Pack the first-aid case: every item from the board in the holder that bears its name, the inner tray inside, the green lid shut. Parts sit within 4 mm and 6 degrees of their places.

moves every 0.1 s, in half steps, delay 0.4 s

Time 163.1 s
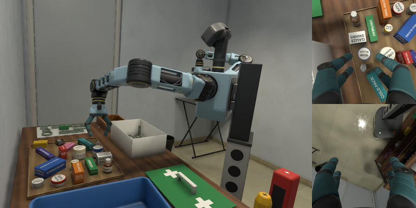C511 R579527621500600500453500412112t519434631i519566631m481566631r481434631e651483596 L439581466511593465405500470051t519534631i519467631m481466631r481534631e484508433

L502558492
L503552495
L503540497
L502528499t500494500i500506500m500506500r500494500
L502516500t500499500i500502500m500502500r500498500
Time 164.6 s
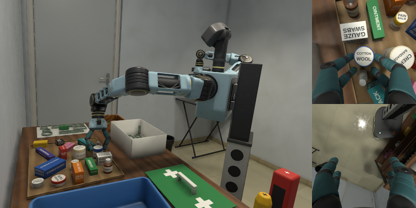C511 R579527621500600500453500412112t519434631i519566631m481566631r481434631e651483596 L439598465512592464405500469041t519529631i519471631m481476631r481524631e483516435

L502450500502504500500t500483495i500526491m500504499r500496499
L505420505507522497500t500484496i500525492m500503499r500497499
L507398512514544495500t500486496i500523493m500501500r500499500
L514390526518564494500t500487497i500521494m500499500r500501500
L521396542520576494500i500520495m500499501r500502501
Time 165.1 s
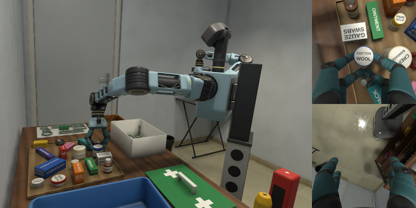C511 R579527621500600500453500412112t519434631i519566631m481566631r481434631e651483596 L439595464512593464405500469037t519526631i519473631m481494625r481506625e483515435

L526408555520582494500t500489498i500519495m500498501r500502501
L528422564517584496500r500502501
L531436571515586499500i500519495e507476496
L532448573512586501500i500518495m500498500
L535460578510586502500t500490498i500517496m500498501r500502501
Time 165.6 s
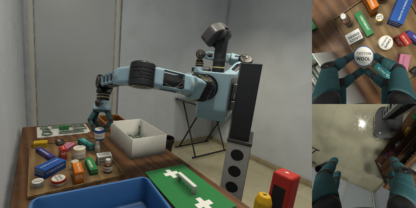C511 R579527621500600500453500412112t519434631i519566631m481566631r481434631e651483596 L441574470501596472400504509038t519526631i519472631m481492626r481508626e487509427

L537468580507586506500i500516496m500498501
L536476582506586510500
L536484584504586511500
L537492589501584513500e489486528
L539500589499582514500e487484536
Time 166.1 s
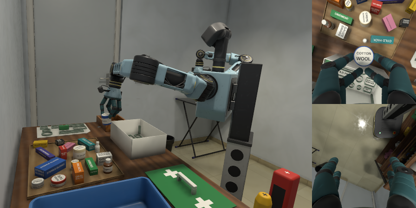C511 R579527621500600500453500412112t519434631i519566631m481566631r481434631e651482596 L447562486487598485426501568038t519527631i519472631m481490627r481510627e489505426

L539510587498576516500
L536518582496568516500
L531530571497558514500
L526536557497548514500
L518540539498536510500
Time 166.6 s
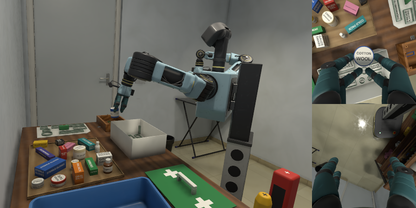C511 R579527621500600500453500412112t519434631i519566631m481566631r481434631e651482596 L455560506473596498481496598038t519527631i519472631m481489628r481511628e487502431

L512536521498524508500
L504524507
hold
Lm500499500r500501500
L502500499
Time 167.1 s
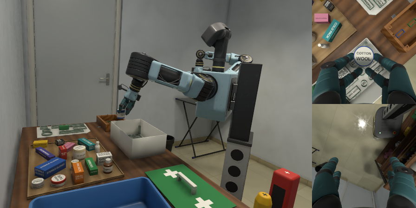C511 R579527621500600500453500412112t519434631i519566631m481566631r481434631e651482596 L460567519465593507520500598038t519527631i519472631m481489628r481511628e484502440

hold
hold
L500516498500502500500
L500538500i500517495m500501499r500499499
L500560500
L500576500502500500500i500518495e491526512
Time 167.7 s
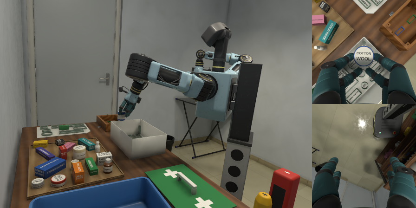C511 R579527621500600500453500412112t519434631i519566631m481566631r481434631e651482596 L460569520464593508523500597038t519527631i519472631m481489628r481511628e483503440

L500580498t500489497i500519495m500501500r500499500e492524517
L500578498t500488497m500502500r500498500e492526517
L501568496
L499556496
L497542493
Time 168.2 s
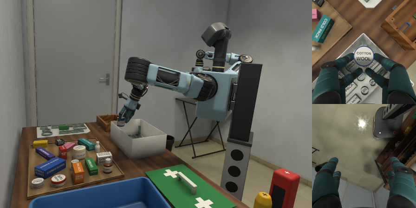C511 R579527621500600500453500412112t519434631i519566631m481566631r481434631e651482596 L460580521464593509524500597038t519527631i519472631m481490627r481510627e482506442

L498530491t500489497i500518495m500499500r500501500
L497516493t500490498i500517496m500498501r500502501
Li500516496m500497501r500503501
hold
hold
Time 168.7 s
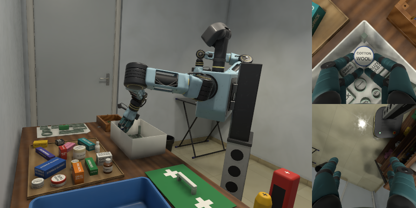C511 R579527621500600500453500412112t519434631i519566631m481566631r481434631e651482596 L460593520464593509524500597038t519527631i519472631m481491627r481509627e480512445

L502500499
L503502497
L503504497500500498500
L503506497
L503508497i500517496m500501500r500499500
L500510498
L500512498
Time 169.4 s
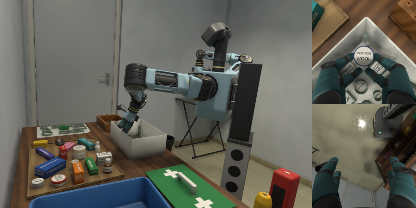C511 R579527621500600500453500412112t519434631i519566631m481566631r481434631e651482596 L459595519464593509524500597038t519527631i519472631m481489628r481511628e480513444

L500512498
L502512499
L502510499
Li500516496m500499500r500501500
hold
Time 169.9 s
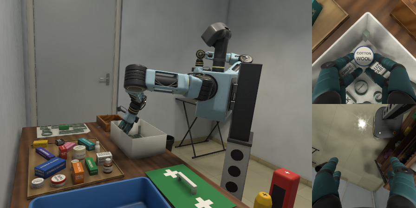C511 R579527621500600500453500412112t519434631i519566631m481566631r481434631e651482596 L459597519465593509524500597038t519527631i519472631m481489628r481511628e480514444

Lt500491498
Lt500490498
L500502498
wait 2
Lt500495499i500509498
Lt500501500i500501500
Lt500502500i500498500m500498500r500502500
Lt500504500i500496500m500495500r500505500
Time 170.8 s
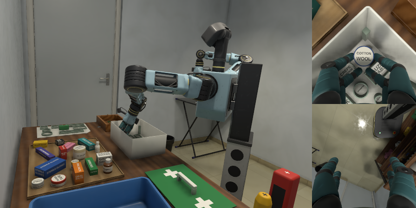C511 R579527621500600500453500412112t519434631i519566631m481566631r481434631e651482596 L460599519464593509524499597039t519527631i519472631m481489628r481511628e480515445

Lt500507500i500493500m500485502r500515502
Li500493500m500484503r500516503
Lt500501500i500499500m500486503r500514503
Li500502500m500491502r500509502
L500488498m500495501r500505501
L500470498m500497500r500503500
L502444500m500498500r500502500
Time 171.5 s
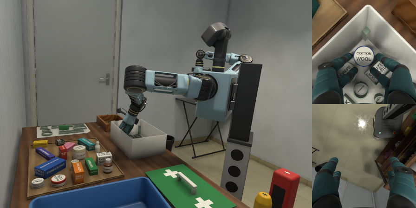C511 R579527621500600500453500412112t519434631i519566631m481566631r481434631e651482596 L460599519465593509524499597053t519534631i519465631m481476630r481524630e480515445

L505418503
L506396501t500503500i500497500m500495500r500505500e510456484
L505384495498498500500e513450480
L498396465499492496500e520460457
L488428417500480490500
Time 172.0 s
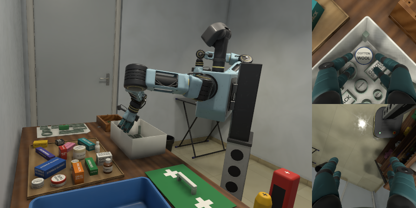C511 R579527621500600500453500412112t519434631i519566631m481566631r481434631e651482596 L460593519464593509524499597048t519532631i519468631m481469631r481531631e481513444

L482462375501470486500
L479488351502462482500
L479504343500456482500
L479514343501452480500
L479524345498450481500
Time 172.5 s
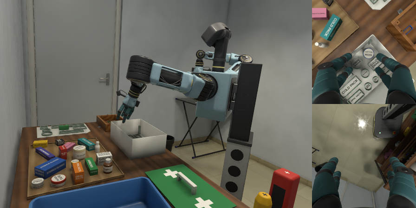C511 R579528621500600500453500412112t519434631i519566631m481566631r481434631e651482596 L459573512467594507517498598054t519535631i519465631m481465631r481535631e484505435

L478532347496450481500
L480540356494454482500
L484544367495458486500
L487548386494466488500
L489548407494472492500
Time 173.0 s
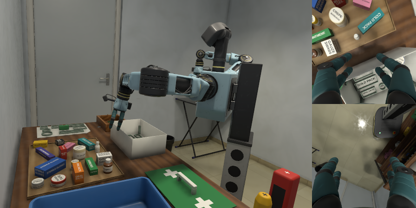C511 R579527621500600500453500412112t519434631i519566631m481566631r481434631e651482596 L454574478479598500484496599054t519535631i519465631m481464631r481536631e498513411

L492546430495480495500
L495540452497486497500
L499530471499492498500
L501516486498496500500
L501506494
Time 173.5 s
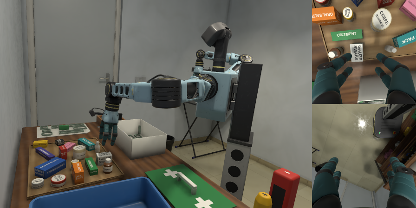C511 R579527621500600500453500412112t519434631i519566631m481566631r481434631e651482596 L451584453489599493458502591054t519535631i519465631m481464631r481536631e508519402

hold
hold
L502512499500502500500
L505526497500504500500
L505536497
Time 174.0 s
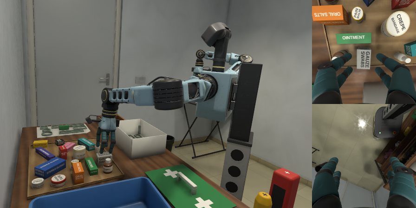C511 R579527621500600500453500412112t519434631i519566631m481566631r481434631e650482596 L450589448491599491454504589054t519535631i519465631m481464631r481536631e510521401

L504536499
L504532499
L502524500t500495500i500505500m500505500r500495500
hold
Lt500495500i500505500m500505500r500495500
L502500499t500495500i500506500m500505500r500495500
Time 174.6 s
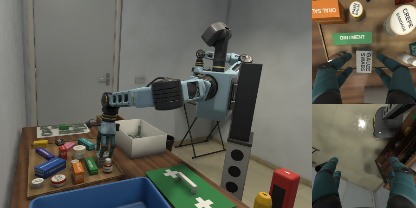C511 R579527621500600500453500412112t519434631i519566631m481566631r481434631e650482596 L451595448491599491455504589054t519535631i519465631m481464631r481536631e509521402

Lt500495500i500506500m500505500r500495500
Lt500495500i500506500m500505500r500495500
Lt500495500i500506500m500505500r500495500
Lt500499500i500501500m500505500r500495500
Lt500496499i500506498m500505499r500495499
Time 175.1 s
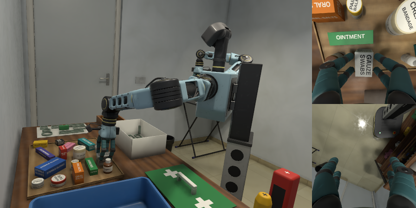C511 R579527621500600500453500412112t519434631i519566631m481566631r481434631e650482596 L451598448491599491455504589043t519530631i519470631m481469631r481531631e509521402

Lt500490497i500516495m500514496r500486496
Lt500484495i500525491m500523492r500478492
Lt500483494i500527490m500525491r500475491
L502494500
L502474500
L501446502500504500500
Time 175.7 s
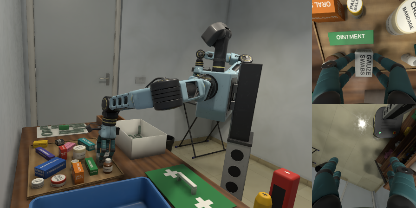C511 R579527621500600500453500412112t519434631i519566631m481566631r481434631e650482596 L451598448491599491455504589035t519526631i519474631m481474631r481526631e509521402

L507414516500516500500
L510392537500530500500
L518390572498546500500
L525398604499558498500
L531420630499568498500
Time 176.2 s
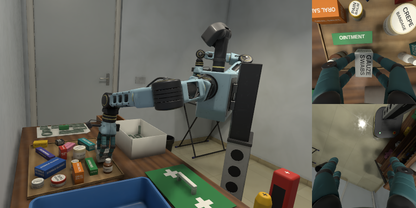C511 R579527621500600500453500412112t519434631i519566631m481566631r481434631e650482596 L451592448491599492457503590033t519524630i519475631m481475631r481525631e510521401

L534440645499574498500e429454566
L536462654498578500500e424450581
L538476657498580501500e425450593
L539494659498582501500e429456603
L541508659498582501500
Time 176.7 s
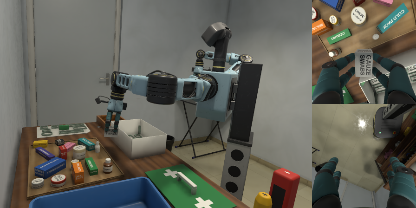C511 R579527621500600500453500412112t519434631i519566631m481566631r481434631e650482596 L455571467488599495494504600033t519524630i519475631m481475631r481525631e505517405

L539526657498578501500
L539542651500574502500
L535560631500564502500
L528572607499554504500
L520580574501542504500e482522576
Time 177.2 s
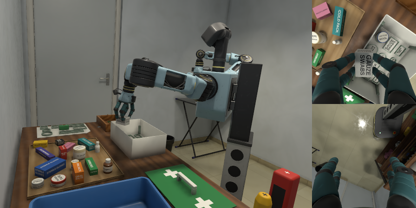C511 R579527621500600500453500412112t519434631i519566631m481566631r481434631e651482596 L462569501486599499551508586033t519524630i519475631m481475631r481525631e489507425

L514580544501530502500
L508568520502518500500
L504550507
L502530500502504500500
L502514499
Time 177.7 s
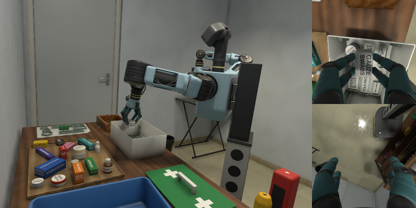C511 R579528621500600500453500412112t519434631i519566631m481566631r481434631e651482596 L468583526484599502581511557033t519524630i519475631m481475631r481525631e480509449

hold
hold
hold
hold
hold
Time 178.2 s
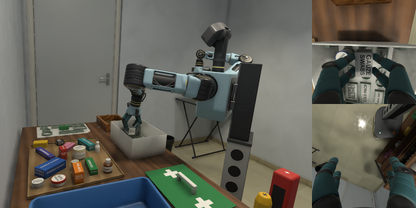C511 R579527621500600500453500412112t519434631i519566631m481566631r481434631e651483596 L468591528485599504585511552033t519524630i519475631m481475631r481525631e479512453

L500502498
L502506499500500502500
L502510500
L502510500500502502500
L502510500500502502500
L502512499
L502512499
L500510498
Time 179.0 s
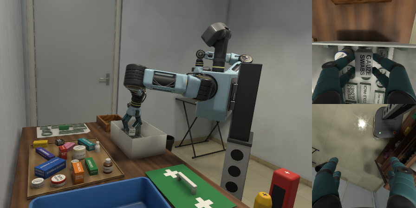C511 R579527621500600500453500412112t519434631i519566631m481566631r481434631e651483596 L469592528484599504584512552033t519524630i519475631m481475631r481525631e479513453

L500508498
L500508498
L500510498
L500512498
L500512498
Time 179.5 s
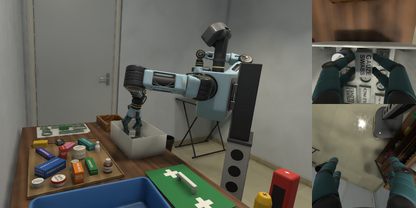C511 R579527621500600500453500412112t519434631i519566631m481566631r481434631e651483596 L469595528483599504585513551033t519524630i519475631m481475631r481525631e479514454

L502512499
L502510499
L502508499
hold
L500502498
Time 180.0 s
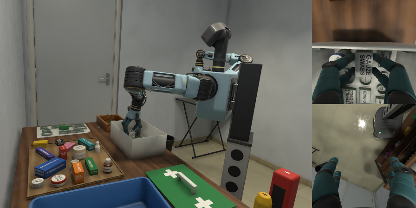C511 R579527621500600500453500412112t519434631i519566631m481566631r481434631e651483596 L469597528483599504585513551033t519524630i519475631m481475631r481524631e479515455

hold
hold
Lt500493498i500513496m500513496r500488496
Lt500501500i500501500m500501500r500501500
Lt500502500i500498500m500498500r500502500
Lt500503500i500497500m500496500r500503500
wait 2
L502490499i500499500r500501500
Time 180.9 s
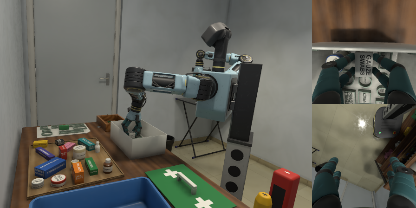C511 R579527621500600500453500412112t519434631i519566631m481566631r481434631e651483596 L469599528483599504585512551035t519525630i519474631m481474631r481525631e479516455

L502474499
L500452498
L499428496500498500500
L486412480500488500500t500509500i500492500m500492500r500509500
L465406457501474502500
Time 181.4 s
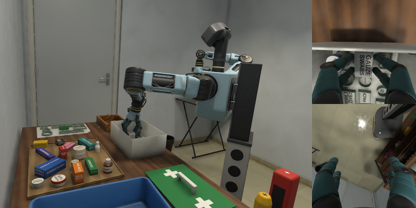C511 R579527621500600500453500412112t519434631i519566631m481566631r481434631e651483596 L469599528483599504585513551041t519528630i519471631m481470631r481528631e479516455

L441414429503458503500
L421432406505446503500i500496500e521476421
L410450391505438503500t500502501
L404464383507432506500
L401474380509428506500
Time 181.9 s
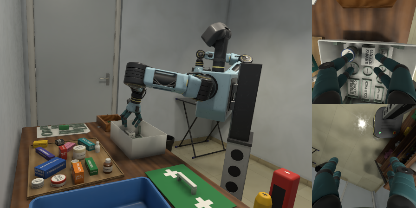C511 R579528621500600500453500412112t519434631i519566631m481566631r481434631e651483596 L466584526482598503581513557051t519534630i519466631m481466631r481534631e480510450

L399482378508424508500
L399488378510422509500
L401492378510422509500
L401498378512422511500e518510465
L399502378512424511500e514504476
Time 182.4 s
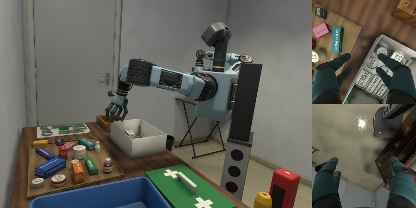C511 R579527621500600500453500412112t519434631i519566631m481566631r481434631e651483596 L447573503479598500548510587059t519538631i519463631m481463631r481537631e485508432

L399508378511428513500
L401514380511430513500
L407522386509438512500
L415528396509446512500
L430536412508458510500
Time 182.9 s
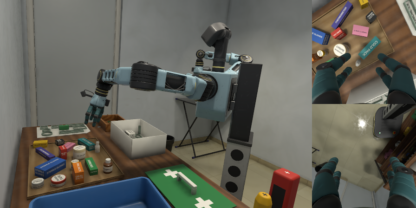C511 R579527621500600500453500412112t519434631i519566631m481566631r481434631e651483596 L425571478475597495492503600059t519538631i519463631m481463631r481537631e489510423

L448546432506468510500
L467548455503478507500
L483546477
L494534492
L499520498500498502500
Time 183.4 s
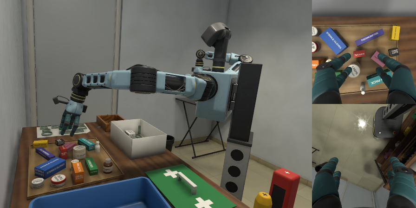C511 R579527621500600500453500412112t519434631i519566631m481566631r481434631e651483596 L406576455471595491451493587059t519538631i519463631m481463631r481537631e489514423

hold
L502502499
hold
hold
L502512499
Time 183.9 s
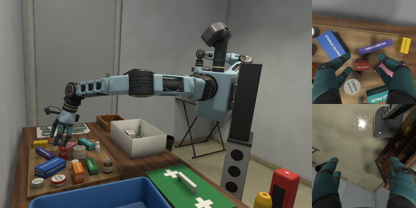C511 R579527621500600500453500412112t519434631i519566631m481566631r481434631e651483596 L401585449470595490443490581059t519538631i519463631m481463631r481537631e487517426

L505526497
L504534499
L502534499
L502530500
L502522500t500494500i500506500m500506501r500494501
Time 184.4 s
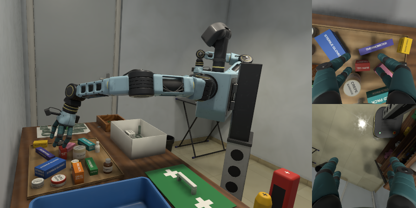C511 R579527621500600500453500412112t519434631i519566631m481566631r481434631e651483596 L401587449469595490442490581059t519538631i519463631m481463631r481537631e487517426

Lt500488500i500512500m500512501r500488501
L502504499t500488500i500512500m500512500r500488500
Lt500495500i500504500m500504500r500496500
Lt500496499i500507498m500508498r500492498
Lt500492497i500514496m500516495r500484496
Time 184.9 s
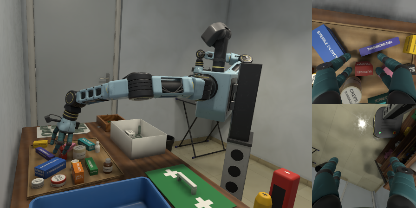C511 R579527621500600500453500412112t519434631i519566631m481566631r481434631e651483596 L401594449469595490442490581055t519536631i519465631m481465631r481535631e486520427

Lt500486495i500523492m500525492r500475492
Lt500487496m500525492r500475492
L502498500t500493498
Lt500499500i500502500m500522493r500477493
L502494500t500510504i500484507m500505500r500495500
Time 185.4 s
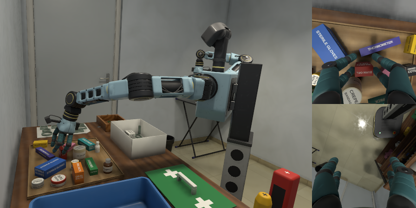C511 R579527621500600500453500412112t519434631i519566631m481566631r481434631e651483596 L401594449469595490442490581026t519522630i519480629m481472631r481528631e486520427

L502472500i500483507m500506500r500494500
L504444501m500507500r500492500
L509412506502502500500m500509499r500491499
L520390519m500510499r500490499e516462477
L545388545502502500500m500512498r500489498e521460472
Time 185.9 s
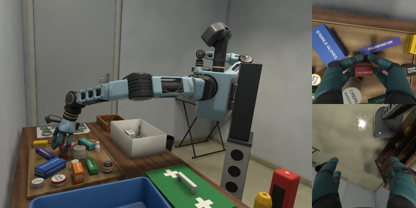C511 R579527621500600500453500412112t519434631i519566631m481566631r481434631e651483596 L401594449469595490442490581013t519518629i519488628m481472631r481528631e486520427

L571400574501502502500m500513498r500488498e521464472
L594422598503504503500m500514497r500487497
L606442609m500514497r500486497
L611460612504504501500m500515496
L613472617504504499500m500516496r500485496
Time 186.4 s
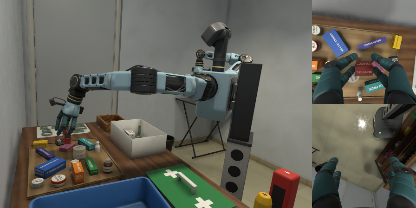C511 R579527620500600500453500412112t519434631i519566631m481566631r481434631e651482596 L406574454468594491443489582029t519523631i519478631m481472632r481528632e489514422

L614482619506504499500m500517495r500484495
L616492619506504501500m500518495r500483495e483482531
L618502620506504501500r500482495e478478540
L616508617506506501500m500519494r500481494e474476551
L616516617506506499500m500520493r500480494
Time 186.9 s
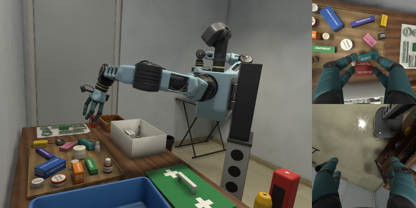C511 R579527621500600500453500412112t519434631i519566631m481566631r481434631e651482596 L428563478465594494446485583029t519523631i519478631m481472632r481528632e492510419

L614524617506504499500m500521493
L613538615506504501500m500522493r500479494
L610548612506504501500m500523493r500478493
L600560599m500523492r500477493e472502611
L585566585504504499500m500524492e479510600
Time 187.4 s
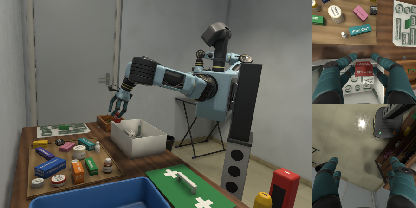C511 R579527621500600500453500412112t519434631i519566631m481566631r481434631e651482596 L452564504463593499449481584029t519523631i519478631m481473632r481527632e488506428

L566570562504504501500m500525491r500476492
L547570544m500526491r500475491
L529562525r500474491
L516548512m500527490
L508530502m500528490r500473490
